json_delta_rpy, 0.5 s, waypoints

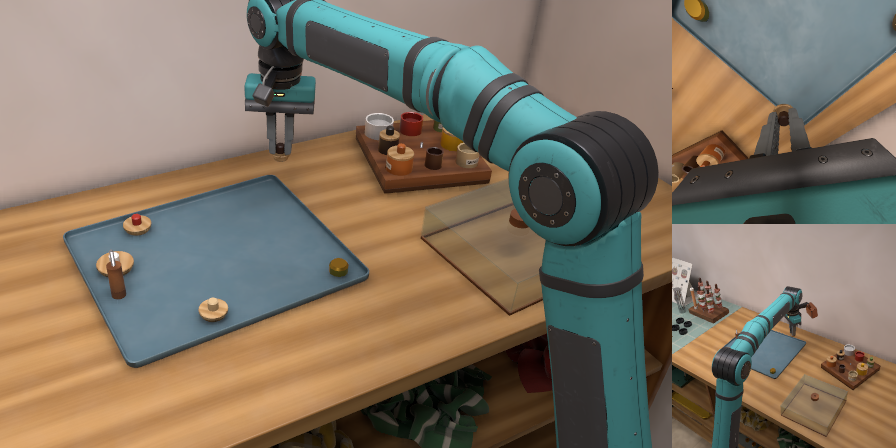R 708 384 135, 0 0 -100, 15 99 0, 15. Base. Camera -353 460 748, 80 -13 -59, -13 -99 4

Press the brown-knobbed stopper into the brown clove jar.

{"arm": {"position": {"x": 58.9, "y": -210.6, "z": -0.3}, "rotation": {"roll": -0.3, "pitch": -0.2, "yaw": 0.0}, "grip": 0.00}, "base": {"forward": -0.1, "left": -0.1, "turn_left": 0.0}}
